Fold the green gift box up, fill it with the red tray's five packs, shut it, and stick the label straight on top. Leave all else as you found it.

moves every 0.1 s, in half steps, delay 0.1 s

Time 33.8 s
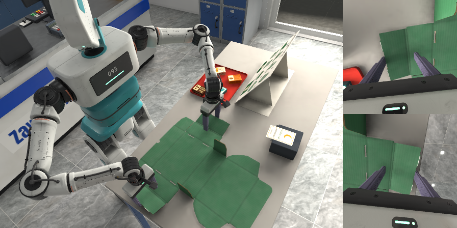C549 R442754356502600503434504425091e369672335 L522754447498600498434497425091e516669522

R516466516502500498500 L484466484
R517464521 L483464479
R519464523 L481464477
R521466525 L477466475
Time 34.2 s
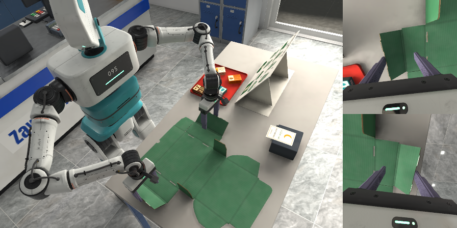C549 R445747359502600503434504425091e372669335 L519746444498600497434497425091e517666520

R521468525 L477470473
R515474518 L483476479
R508482508 L492482492
R492494490 L508494510
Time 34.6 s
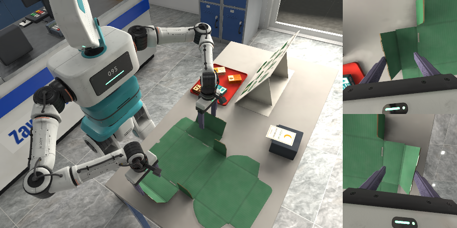C549 R448741363503600503434504425090e375668335 L516741441497600497434496425090e518665518

R475504473 L523504529
R459512473 L523512543
R452514489 L507514548
R449508531 L465508547
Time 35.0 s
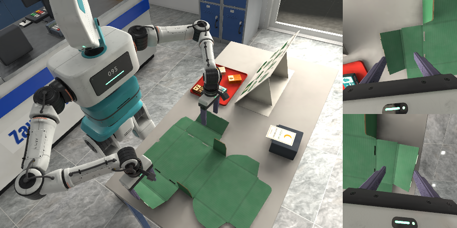C549 R441743358503600504434505425090e369668334 L520743448497600496434495425090e517665523

R448504573e476498499 L423504542
R463510595 L401510525
R481522601 L396524507e502508494
R489540598 L400540499e505520476
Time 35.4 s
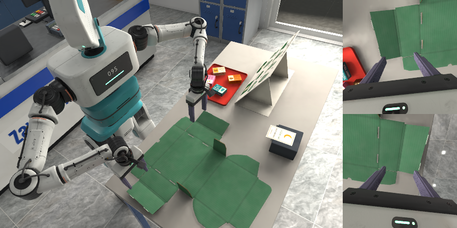C549 R432745374504600503434505425090e364669334 L503745455497600496434495425090e514665531

R490548586 L412546499
R492532554 L446530500
R497510520 L482510501
hold
